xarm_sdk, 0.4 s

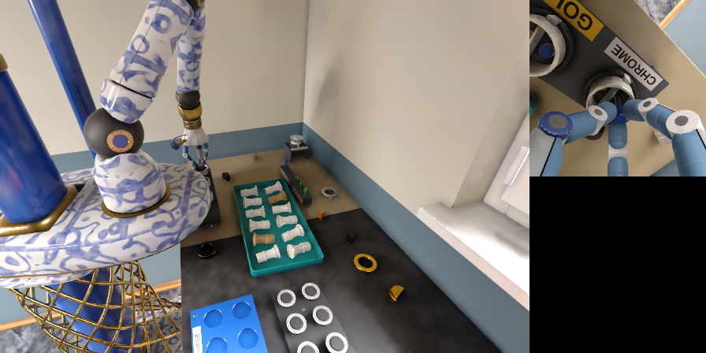R 176 311 884, -1 5 -100, -33 94 5, 9, tips 0 -10 147, 12 7 147, -12 7 147. Base. Camera 311 -570 1354, 10 84 -53, 99 -14 -3
arm.set_servo_cartesian([175.7, 311.3, 884.3, 177.1, 0.2, -160.5])
arm.set_gripper_position(53)
arm.move_thumb(0.0, -9.9, 146.8)
arm.move_index(12.1, 6.9, 146.7)
arm.move_middle(-11.6, 6.8, 147.1)
base.move(0.0, 0.0, 0.0)

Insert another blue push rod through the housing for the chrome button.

arm.set_servo_cartesian([175.7, 311.4, 884.3, 177.1, 0.2, -160.5])
arm.set_gripper_position(134)
arm.move_thumb(0.0, -20.3, 146.4)
arm.move_index(19.9, 11.0, 146.4)
arm.move_middle(-19.3, 11.2, 146.8)
base.move(-0.1, 0.1, 0.0)
